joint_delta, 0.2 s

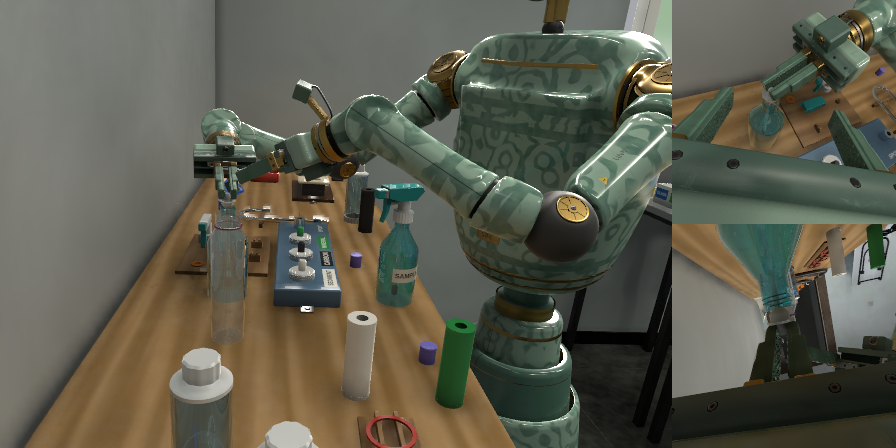R joints 51 20 -10 67 -122 98 83, 628 -163 196, 26 90 -34, -96 27 0, 9. L joints 65 10 -55 91 -146 61 -12, 582 -111 242, 46 -75 -47, -85 -52 1, 99. Torso joints 317. Base. Camera 915 664 427, -50 -81 -31, -86 50 7

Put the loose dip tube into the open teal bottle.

R495499499495502495493498 B500500500
